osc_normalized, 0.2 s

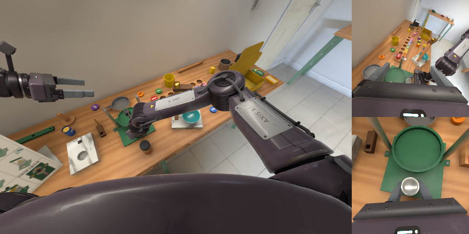R 434 211 54, 35 35 -87, 70 -71 0, 43. L 449 308 367, 48 -70 -53, -72 -66 22, 110. Base. Camera 125 1 657, 54 -2 -84, -4 -100 0

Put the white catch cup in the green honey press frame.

[0.001, -0.005, -0.045, 0.000, 0.000, 0.000, 0.30, 0.000, 0.000, 0.000, 0.000, 0.000, 0.000, -1.00, 0.000, 0.000, 0.000]
